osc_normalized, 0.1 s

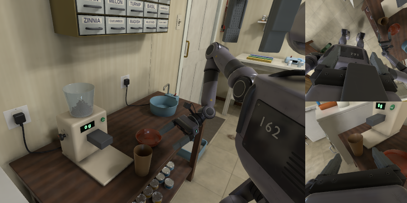R 298 -322 830, 87 30 -40, 33 -94 0, 94. L 277 -33 1258, 0 0 -100, 0 -100 0, 94. Camera 490 253 1282, -18 -89 -43, -98 16 7

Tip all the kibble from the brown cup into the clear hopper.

done
